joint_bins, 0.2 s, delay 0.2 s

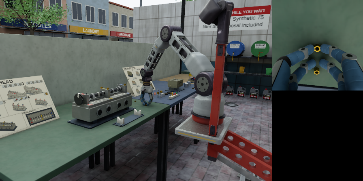R joints 26 46 96 -6 36 -32, 825 -280 17, 1 -7 -100, 98 18 -1, 11, tips 18 -14 147, 18 13 147, -18 10 147, -18 -11 146. Torso joints 391. Base. Camera 56 1088 441, 53 -83 -20, -84 -54 2

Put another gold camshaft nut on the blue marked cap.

128 118 127 129 139 127 0 128 132 126 128 123 125 128 123 125 128 133 125 128 128 128 128
